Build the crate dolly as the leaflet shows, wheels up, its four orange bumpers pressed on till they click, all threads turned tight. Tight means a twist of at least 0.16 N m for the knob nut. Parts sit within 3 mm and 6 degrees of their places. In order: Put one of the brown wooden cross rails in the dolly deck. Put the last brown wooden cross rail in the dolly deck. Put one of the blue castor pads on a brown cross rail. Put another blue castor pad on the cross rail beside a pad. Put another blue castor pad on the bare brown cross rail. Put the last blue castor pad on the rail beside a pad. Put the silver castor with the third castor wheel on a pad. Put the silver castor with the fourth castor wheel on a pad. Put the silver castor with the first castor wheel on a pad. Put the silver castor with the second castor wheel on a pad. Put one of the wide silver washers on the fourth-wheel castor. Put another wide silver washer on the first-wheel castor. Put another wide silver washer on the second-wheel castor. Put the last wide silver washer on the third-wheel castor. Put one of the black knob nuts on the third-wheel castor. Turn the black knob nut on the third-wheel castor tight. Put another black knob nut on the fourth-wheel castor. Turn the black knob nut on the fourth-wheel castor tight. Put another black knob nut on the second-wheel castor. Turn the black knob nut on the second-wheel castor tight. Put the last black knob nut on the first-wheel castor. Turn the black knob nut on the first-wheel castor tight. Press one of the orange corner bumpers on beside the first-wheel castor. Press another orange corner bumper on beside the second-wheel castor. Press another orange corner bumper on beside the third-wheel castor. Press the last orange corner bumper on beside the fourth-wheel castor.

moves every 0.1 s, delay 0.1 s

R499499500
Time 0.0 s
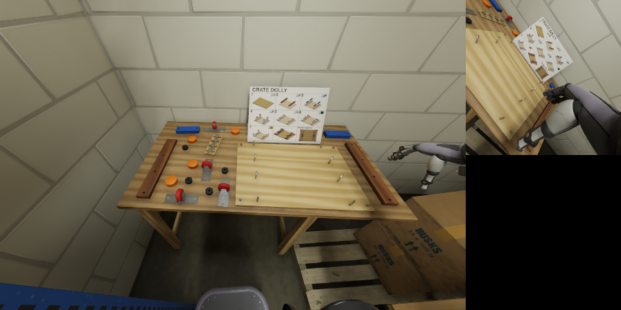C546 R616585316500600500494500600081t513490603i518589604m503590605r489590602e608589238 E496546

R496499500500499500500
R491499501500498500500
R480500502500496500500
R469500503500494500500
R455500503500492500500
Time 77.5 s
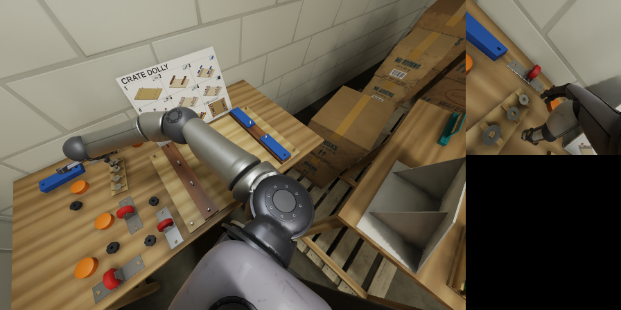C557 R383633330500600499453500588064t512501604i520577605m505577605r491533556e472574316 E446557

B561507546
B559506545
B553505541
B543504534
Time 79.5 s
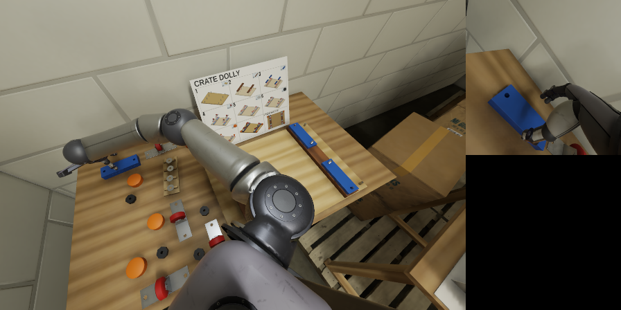C558 R383636328500600500452500588064t512501604i520577605m505577605r491533556e468575316 E446557

R500506499
hold
hold
hold
R501501499
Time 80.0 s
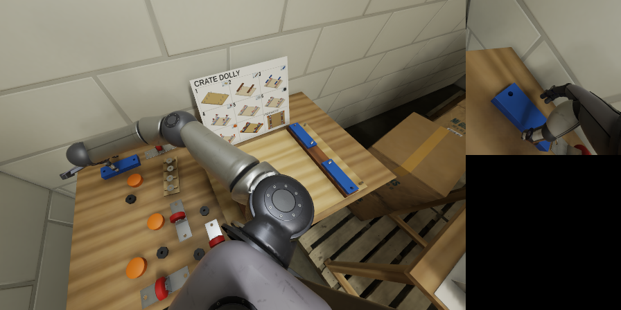C558 R382638328500600500451500587064t512501604i520577605m505577605r491533556e468576316 E446557

R501504499
R501511499
R500516499t500506500i500496500m500496500
R500517499i500495500m500495500
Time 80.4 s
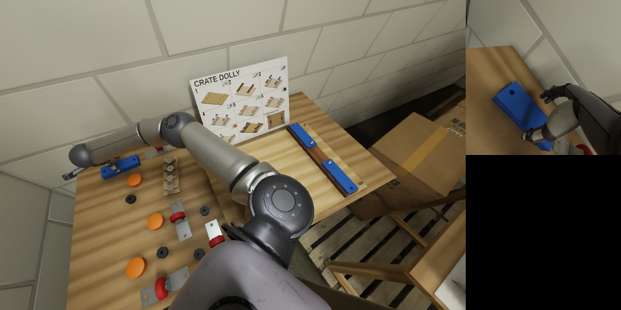C558 R383640328500600500451500587064t512501604i520577605m505577605r491533556e468576315 E446557

R500513499t500506500i500495500m500495500
R501508499t500506500i500495500m500495500
Rt500505500i500495500m500495500
Rt500505500i500495500m500495500
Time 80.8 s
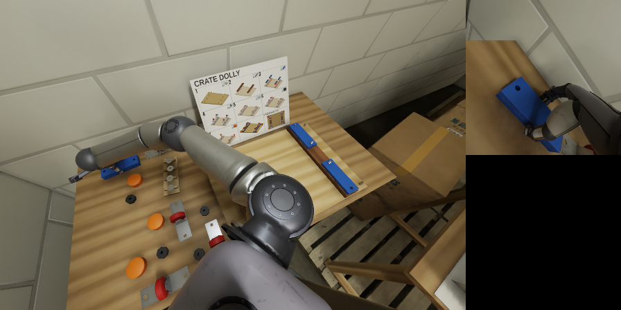C558 R383645328500600500451500587050t512508604i520571605m505571605r491533556e467579314 E446557

Rt500505500i500495500m500495500
Rt500499500i500499500m501500500
Rt501508500i499496500m500497500r500500499
Rt501518497i499493499m500493498r500500497
Rt502525496i499489499m500489498
Rt502523496
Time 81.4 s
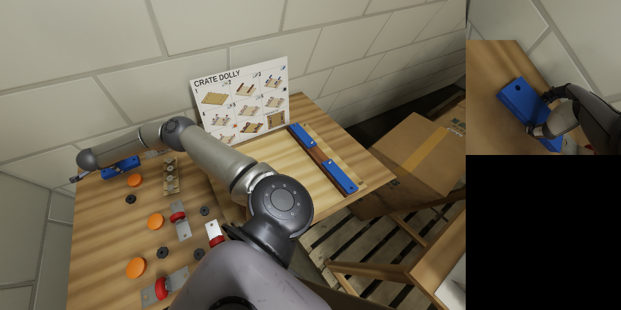C558 R383645328500600500451500587044t513511604i520568605m505568605r491533555e467579315 E446557

Rt502523495i499487498m500488497r500500498
R500499499r500500498
R501498499m499487497r500500498
R505494499501498500500r500500498
R512487499501496500500
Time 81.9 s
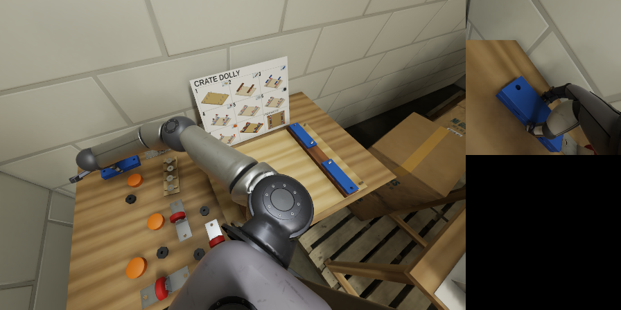C558 R383645328500600500451500587043t513512604i520567605m505567605r491533551e467579314 E446557

R524476499501491500500m500488497r500501498e529483528
R538465499500486500500e544478537
R552460499500480500500
R564460499500476500500r500501498
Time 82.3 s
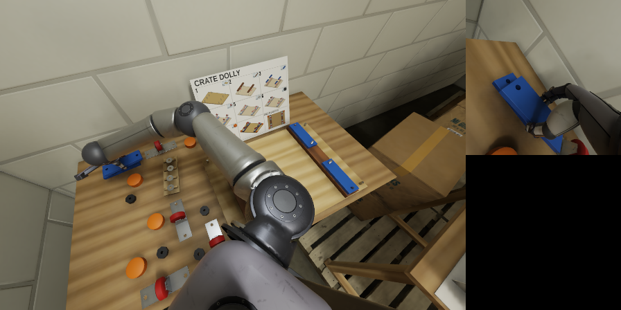C558 R392637328500600501441499581042t513512604i520567605m505567605r491534549e476574322 E446557

R572470498500473500500
R576481497499471500500
R577491497499471499500e590500517
R577496497500470499500e592507507
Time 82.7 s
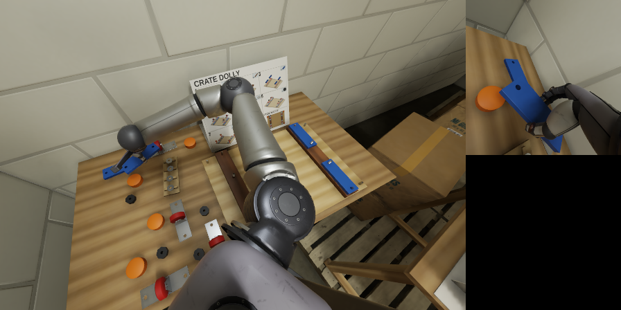C558 R416627328499600501419499558042t513512604i520567605m505567605r491535547e502566335 E446557

R576498498500470499500e592512497
R576499497500470500500e591516486
R576499498500471500500
R576500498500471500500
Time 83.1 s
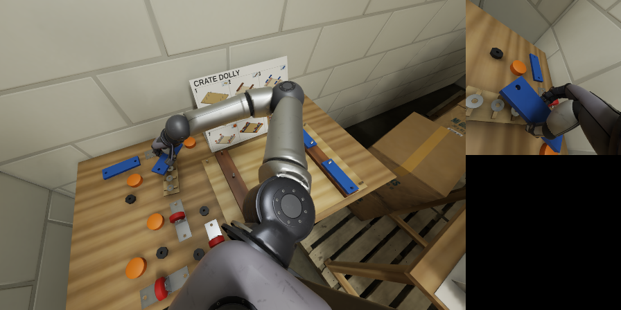C558 R442627328499600501404499526042t513512604i520567605m505567605r491535547e534569336 E446557

R576500498500470499500
R576500498500470499500
R575500498500470499500e560522448
R572500498499472500500t501524495r500501500e548518449
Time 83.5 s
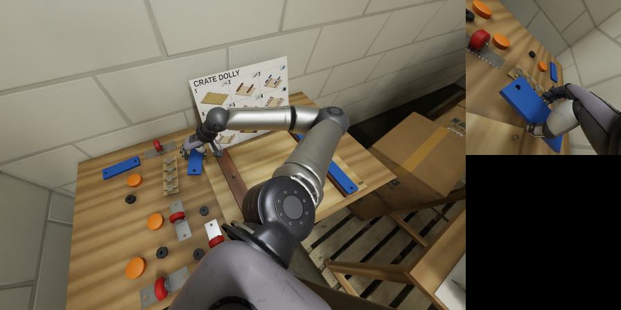C558 R468627328500600501400500492042t513512604i520567605m505567605r491535547e562578322 E446557

R563500498499475500500e535515456
R553500499499479500500
R538503500500484499500
R525507500500490499500
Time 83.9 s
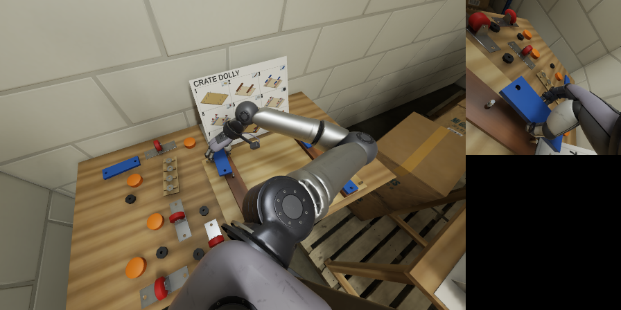C558 R489627327499600500407499464042t512512605i520567605m505567605r491536547e576584307 E446557

R513510500500494499500
R505510500
hold
R499503500
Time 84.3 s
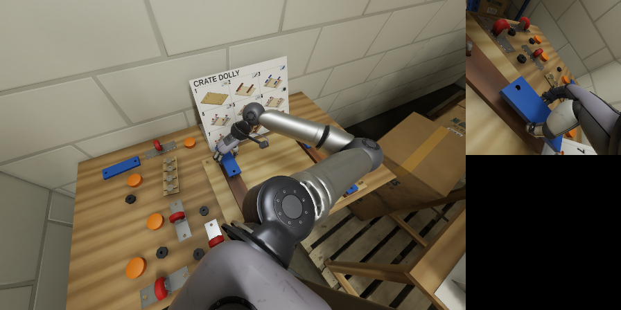C558 R494630327499600500410500457042t512512605i520567605m505567605r491536547e578586303 E446557

hold
R499500499
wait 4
R498500500
hold
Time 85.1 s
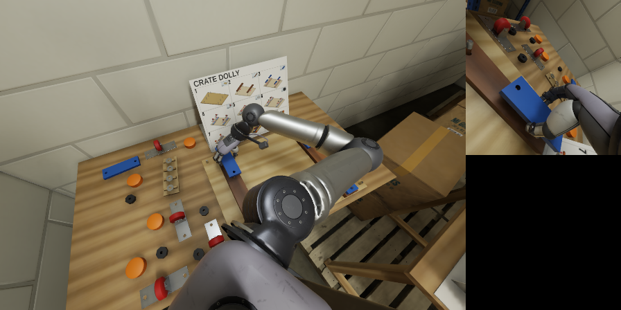C558 R494631327500600500410500457042t512512605i520567605m505567605r491536547e578586303 E446557

hold
hold
R499499499
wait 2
R499500499500501500500
hold
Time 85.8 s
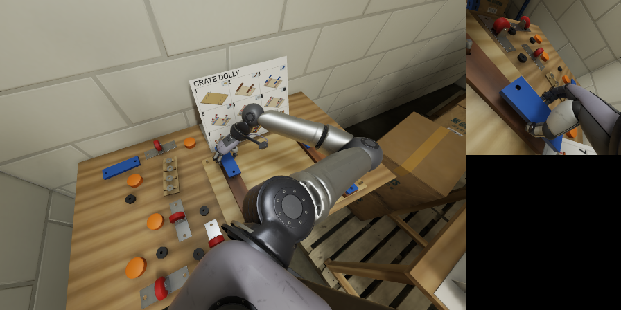C558 R494631327500600500410500457042t512512605i520567605m505567605r491536547e578585303 E446557

R499502500
R499504500
R499506500
R499506499
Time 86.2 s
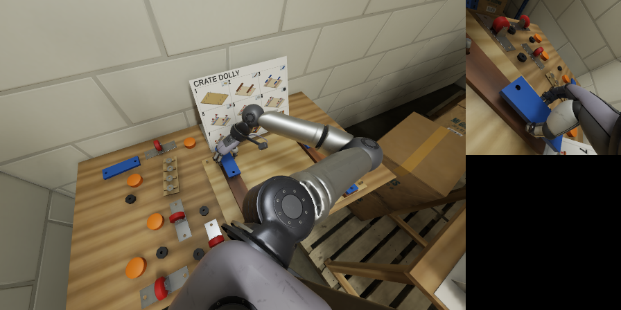C558 R494632327499600500409500458042t512512605i520567605m505567605r491536547e578585303 E446557

R499506499
R500506499
R500506500
R499506500
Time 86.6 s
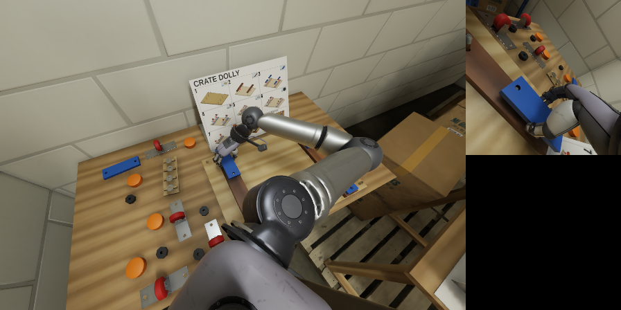C558 R494634327500600500409500458042t512512605i520567605m505567605r491536547e578585303 E446557

R499506500
R499506499500500499500
R499506499
R499506499
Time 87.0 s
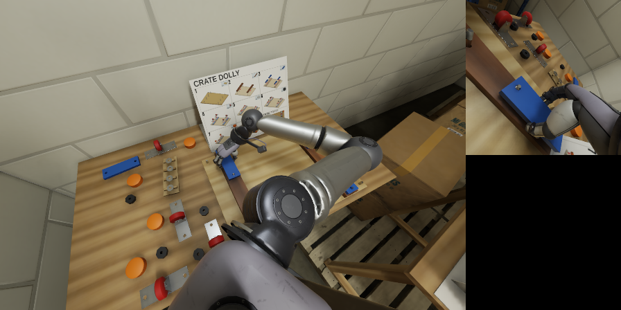C558 R494636327500600500409500458042t512512605i520567605m505567605r491536547e578585303 E446557

R499506500
R500506500
R499506499
R499505499
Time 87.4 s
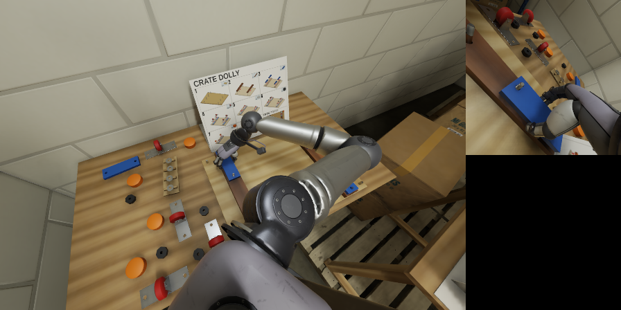C558 R494639327500600500409500458042t512512605i520567605m505567605r491536547e577585304 E446557

R499503499
hold
Ri500489498m499489498
R499500500
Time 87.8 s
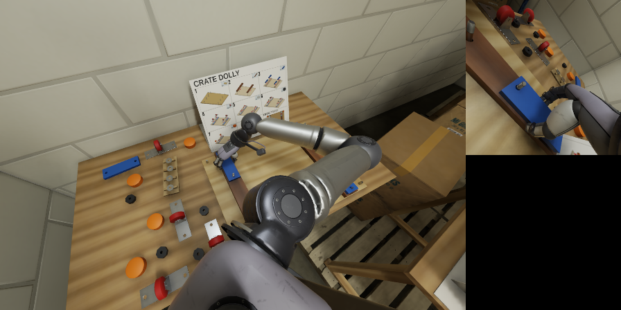C557 R494640327500600500409500458042t512512605i520567605m505567605r491536547e577585304 E446557

hold
hold
R499500500
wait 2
Rt500515498i500493500m500493499
Rt500503500i500499500m500499500
Rt500499500i500501500m500501500
Rt500498500i500503500m500503500
Rt500497500i500504500m500504500
Rt500493500i500506500m500507501r500499501
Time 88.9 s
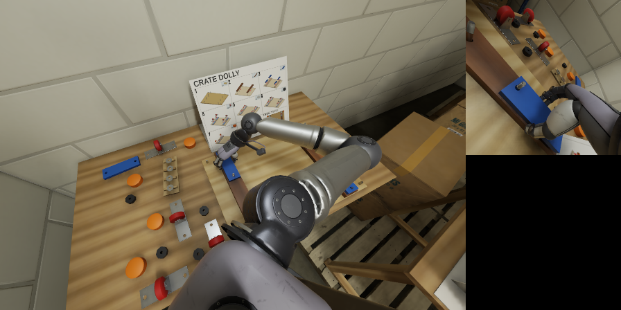C558 R494640327500600500409500458046t512509605i521569605m505568605r491536547e577585304 E446557

Rt500491499i500508500m500512500r500499504
R500499499t500493500i499506500m500508500
Rm500503500r500499505
Rt500499500r500499504
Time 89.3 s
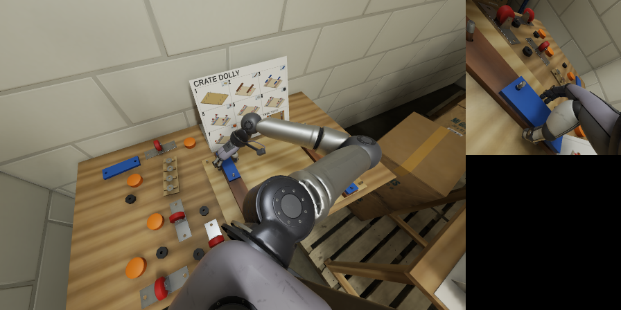C558 R494640327500600500409500458063t512502604i521576605m505578605r491535550e577585304 E446557

Rr500499504
hold
R499499500
hold
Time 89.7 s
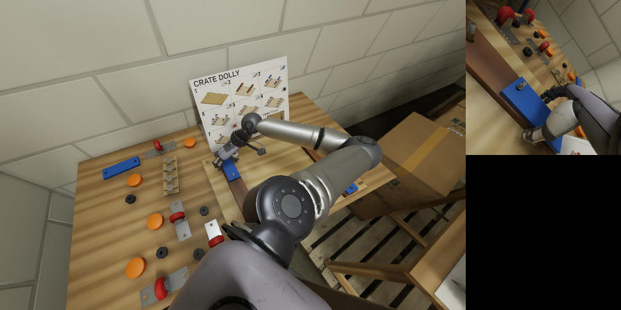C558 R494640327500600500409500458064t512501604i520577605m505578605r491534555e578585304 E446557

R499497500
R499494500
R498488499
R496482499500501500500
R491480499499503500500
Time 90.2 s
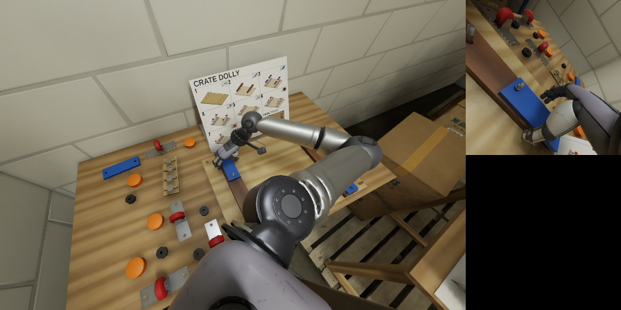C558 R494638327500600500409500458064t512501604i520577605m505578605r491534555e578585304 E446557

R481485500500507500500
R469492500500511500500
R455497500500517500500
R445499501500521500500
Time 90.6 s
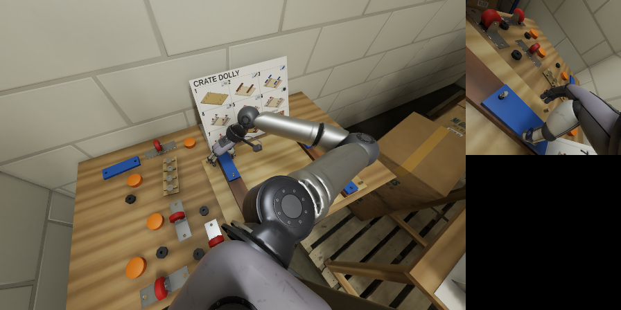C558 R489632327500600500406500465064t512501604i520577605m505578605r491534555e576584307 E446557

R436500501500524500500
R431500501500526500500
R429500500500527500500
R428499500501527501500
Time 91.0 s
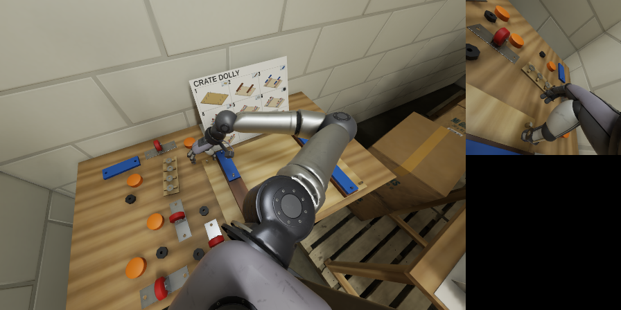C558 R469632328501600500400501491064t512501604i520577605m505578605r491534555e563579321 E446557

R428499500501527501500
R428499500501527501500
R428499500501528501500
R428499500501528501500
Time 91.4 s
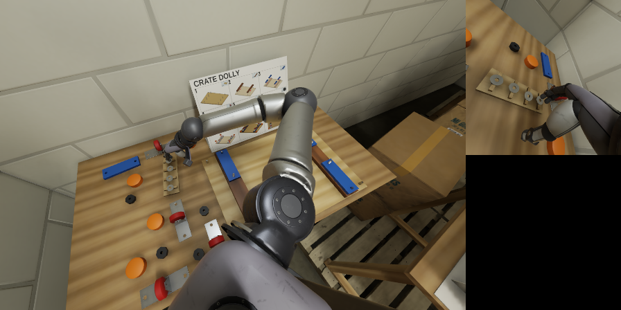C558 R444632328501600499403502523064t512501604i520577605m505578605r491534555e539571334 E446557

R428499500501528501500e417494503
R428499500501528501500
R428500500501528501500
R429500500501527501500
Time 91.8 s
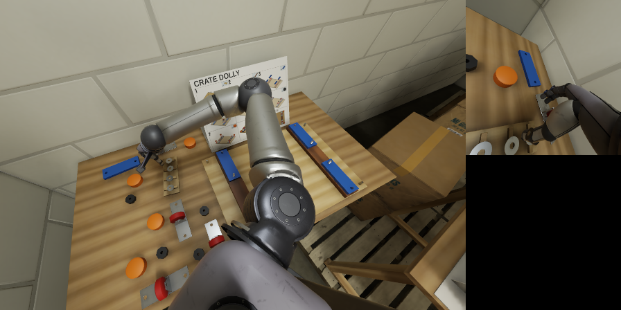C558 R420632328501600500415501553064t512501604i520577605m505578605r491534555e510568337 E446557

R430499500501527501500
R435500500501525500500
R444504500500522500500e437513461
R456510499500518500500e451519464
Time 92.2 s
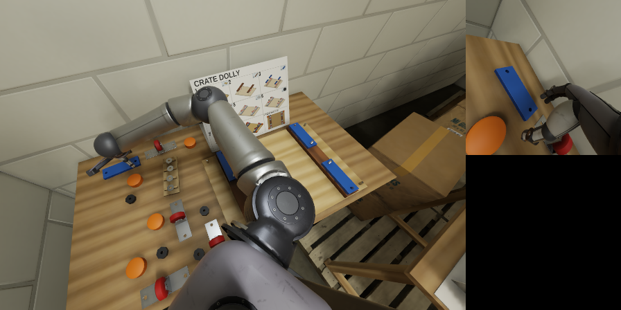C558 R396633329500600500436500577064t512501604i520577605m505578605r491534555e483569327 E446557

R469517499500513500500
R481520500501508501500
R491519500
R497513500
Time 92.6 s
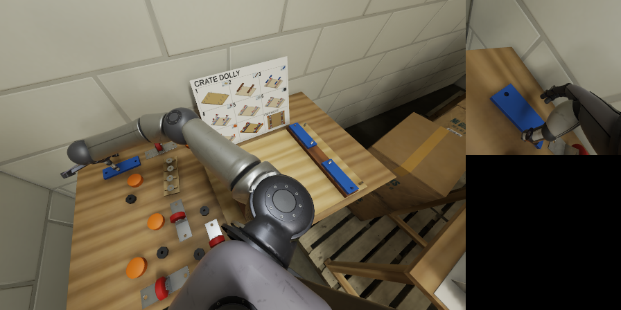C558 R383638329501600499451501587064t512501604i520577605m505578605r491534555e468575316 E446557

hold
R501502499
hold
hold
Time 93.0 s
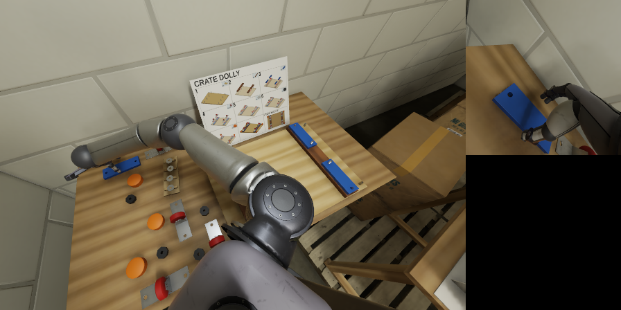C558 R382641329500600500451500587064t512501604i520577605m505578605r491534555e467577315 E446557

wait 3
R501498499
hold
R501498499
hold
hold
R501500499
R501503498
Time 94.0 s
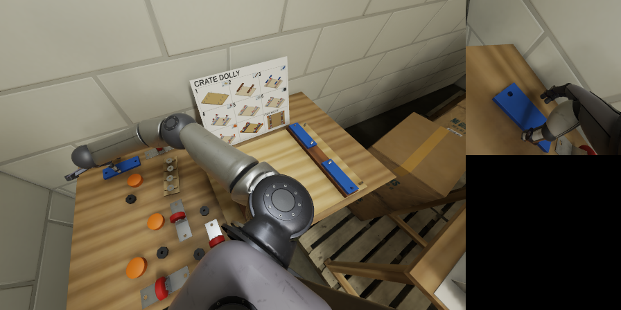C558 R382641329500600500451500587064t512501604i520577605m505578605r491534555e467577315 E446557

R502510498
R502515498500500499500t500505500i500495500m500496500
R501516498m500495500
R501513498t500505500i500495500m500495500
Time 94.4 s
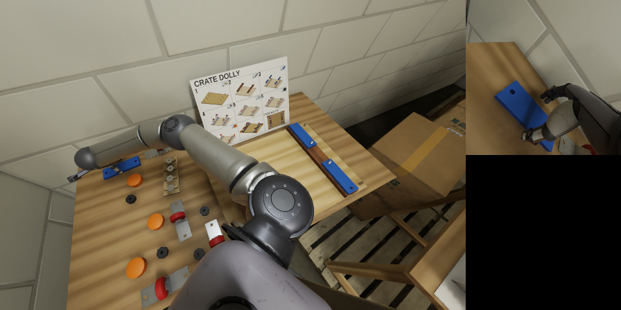C558 R383644328500600500451500587063t512501604i520577605m505577605r491534555e467578315 E446557

R500508499t500505500i500495500m500495500
Rt500505500i500495500m500495500
Rt500505500i500495500m500495500
Rt500505500i500495500m500495500
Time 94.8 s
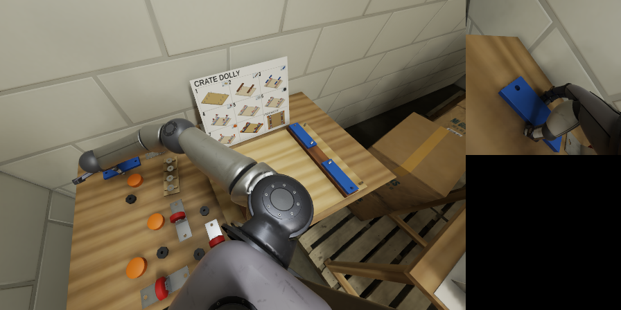C558 R383648328501600500451500587050t512508604i520570605m505571605r491534555e466580314 E446557

Rt500505500i500495500m500495500
Rt500499500i500501500m500495500
Rt501504500i500498500m500498500
Rt501514499i500494500m500495499r500500498
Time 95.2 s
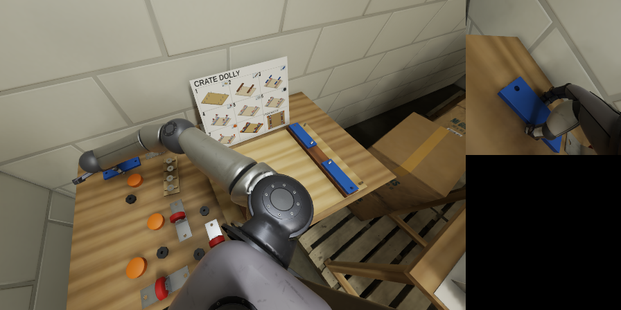C558 R383648328501600500451500587045t512509604i520567605m505567605r491534555e466580314 E446557

Rt502523496i499489498m500491497
Rt502524495i499489498m500490497r500500497
Rt502524495i499487498m500488497
R501499499r500500498
Rt501523495r500500498
R502497498500499500500r500500498
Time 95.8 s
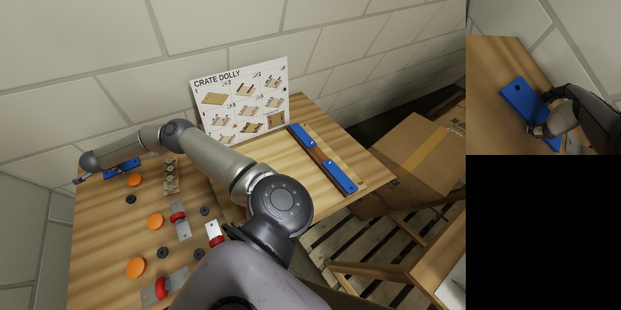C558 R383648328501600500451500587043t513512604i520567605m505567605r491534552e466580314 E446557

R504492497500497501500
R508482495500492501500r500501498
R514469491500485501500e525482525
R521459487500477500500
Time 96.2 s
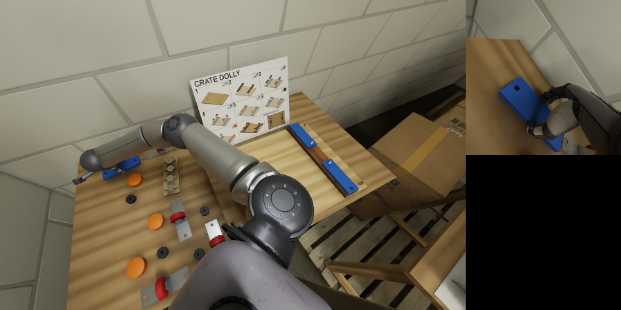C558 R385645327500600500446500584043t513512604i520566605m505567605r491534549e469578316 E446557

R528452484500470500500r500501498
R532452482500466500500
R535458479500463500500
R536469478500462500500
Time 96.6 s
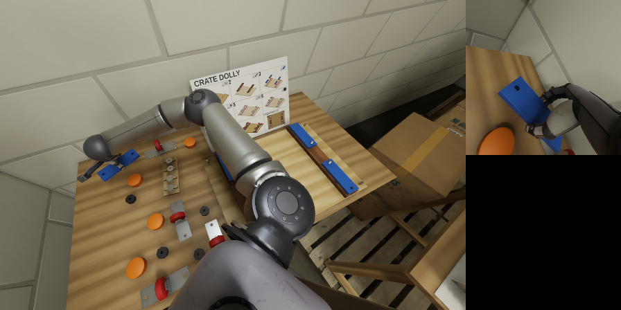C558 R394629322500600500421500561042t512511604i520566605m505567605r491536547e482569327 E446557

R536481478500461500500e547494519
R535490479500461500500
R535496479500461500500
R535498479500461500500
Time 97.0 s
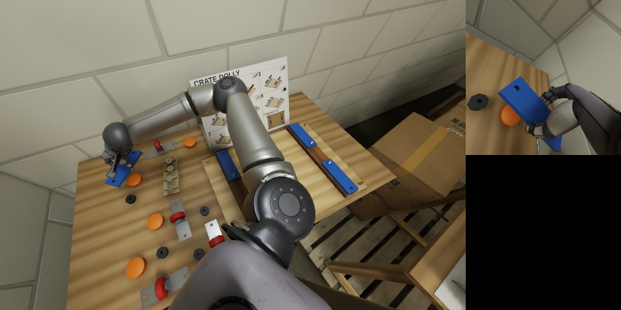C558 R406623315499600500402499519042t512511604i520566605m505567605r491536547e498565334 E446557

R535499478500461500500
R534500479500461500500e527508505
R534500479500461500500e524511504
R531500481500465499500e519512503
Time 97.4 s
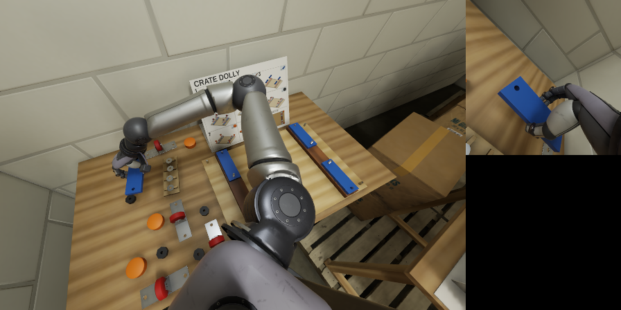C558 R418623308499600500404499473042t512511604i520566605m505567605r491536547e509566336 E446557

R527499483500470500500
R521500487500477500500
R515500491500483500500
R509499494500490499500
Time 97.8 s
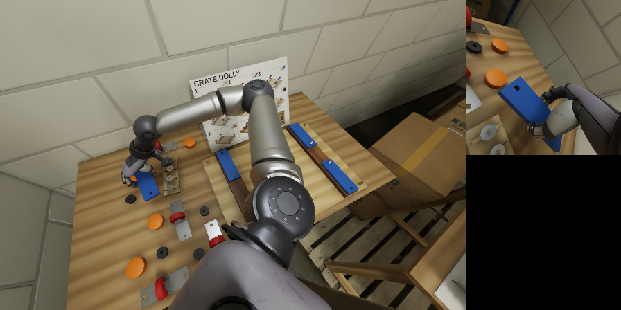C558 R427623303499600500419499442042t512511604i520566605m505567605r491536547e515569337 E446557

hold
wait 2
R499500499500500500500
hold
hold
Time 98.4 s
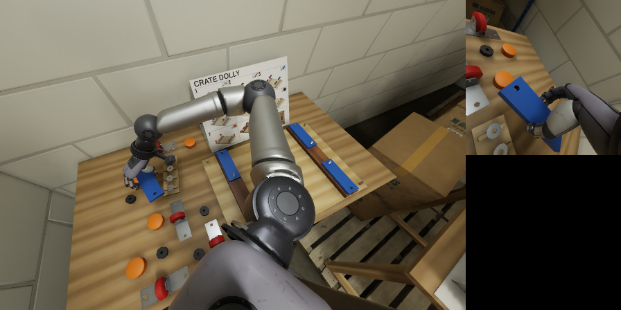C558 R429623302500600500423500437042t512511604i520566605m505567605r491536547e516570337 E446557

R500499499 B497500499
B490498495
B479496490
B467495485
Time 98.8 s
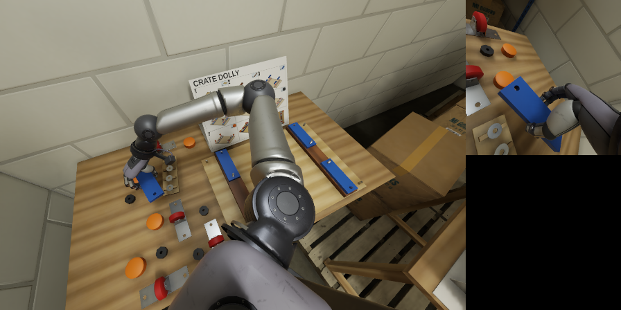C558 R429623302500600500423500437042t512511604i520566605m505567605r491536547e517570337 E446557

B457494481
B448492476
B442491473
B437491471
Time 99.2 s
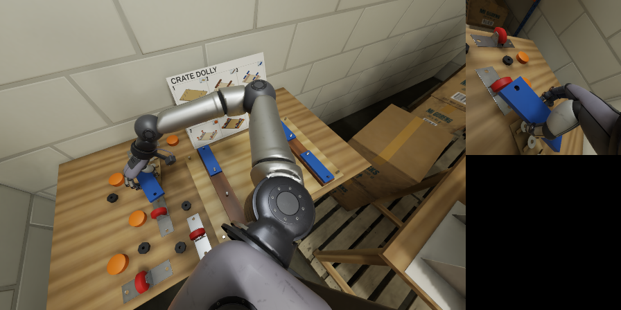C558 R429623302500600500423500437042t512511604i520566605m505567605r491536547e517570337 E446557

B434491470
B432491469
B434491469
B437491470
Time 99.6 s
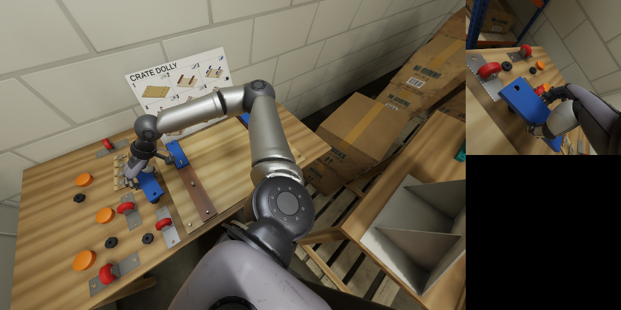C558 R429623302500600500423500437042t512511604i520566605m505567605r491536547e516570337 E446557

B443491473
B450492477
B458494481
B468496485
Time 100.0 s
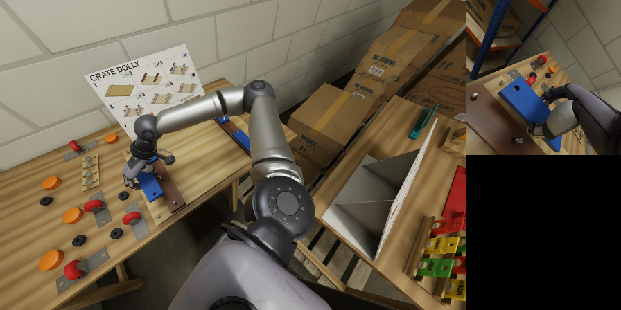C557 R428623302499600500423500437042t512511604i520566605m505567605r491536547e515570338 E446557

B479497490
B490498495
hold
hold
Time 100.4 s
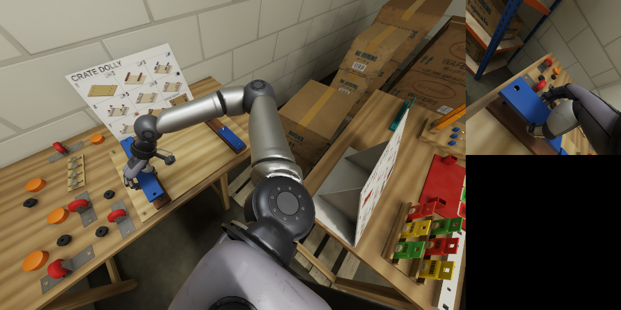C557 R428623302499600500423500437042t512511604i520566605m505567605r491536547e515570338 E446557

hold
hold
hold
R498501499t503524495
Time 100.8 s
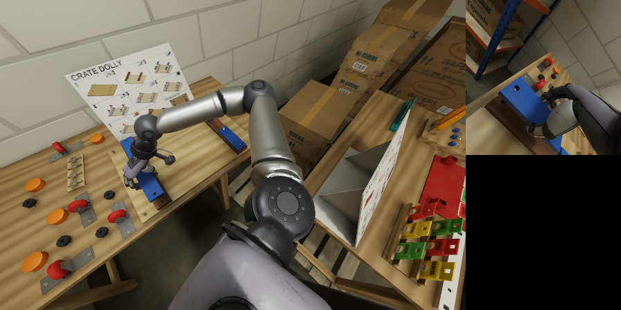C558 R429623302500600500423500437042t512511604i520566605m505567605r491536547e516570337 E446557

R495505500
R494512500500499500500
R494517501
R496518501
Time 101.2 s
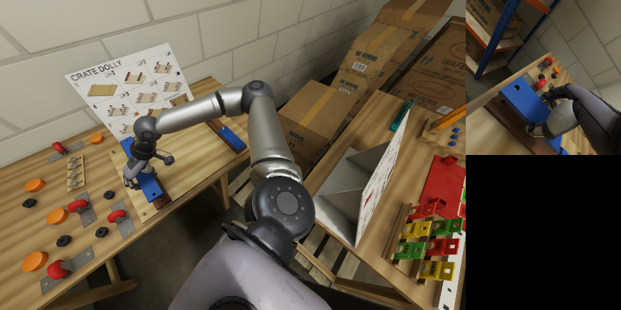C558 R427625302500600500423500436042t513511605i520566605m505566605r491536547e515570337 E446557

R498514500
R499508499
hold
hold
